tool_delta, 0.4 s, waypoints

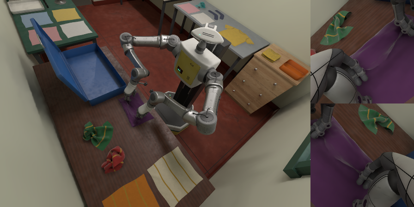R -61 967 655, 12 99 12, -68 17 -72, 30, tips 15 27 134, 26 74 135, 7 74 135, -11 43 71. L 42 966 507, 15 99 7, 90 -17 41, 31, tips 15 -27 134, 26 -74 135, 7 -74 135, -11 -43 71. Base. Camera 1776, 12 84 53, 99 -14 0

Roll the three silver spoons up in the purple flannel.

R505491473497496481509t499495500i500506500m500505500r500500500 L494510474504497520509t499506500i500495500m500495500r500500500 B500500500
